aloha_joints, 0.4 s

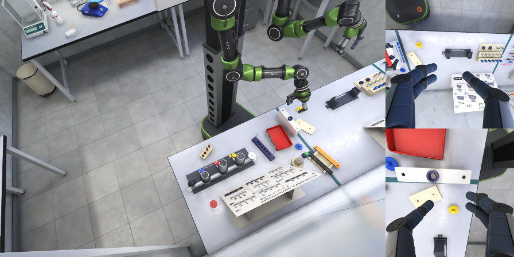R joints -46 2 87 -36 -69 -117, 426 47 133, 0 -1 -100, -98 19 0, 61, tips 0 -40 145, 12 38 147, -12 38 146. L joints 5 -3 135 -38 -98 -129, 448 324 386, 19 5 -98, 34 93 12, 48, tips 0 33 145, 12 -32 147, -12 -32 146. Torso joints 831. Base. Camera 627 -796 1218, -42 25 -87, 66 74 -10
[0.083, -0.051, 2.353, -0.660, -1.704, -2.254, 0.38, 0.000, 0.033, 0.145, 0.012, -0.032, 0.147, -0.012, -0.032, 0.146, -0.799, 0.042, 1.514, -0.621, -1.203, -2.035, 0.48, 0.000, -0.040, 0.145, 0.012, 0.038, 0.147, -0.012, 0.038, 0.146, 0.831, 0.000, 0.000, 0.000]

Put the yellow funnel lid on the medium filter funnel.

[0.083, -0.051, 2.353, -0.660, -1.704, -2.254, 0.38, 0.000, 0.034, 0.145, 0.012, -0.032, 0.147, -0.012, -0.033, 0.146, -0.883, 0.236, 1.105, -0.582, -0.864, -2.163, 0.48, 0.000, -0.040, 0.145, 0.012, 0.039, 0.147, -0.012, 0.038, 0.146, 0.831, 0.000, 0.000, 0.000]
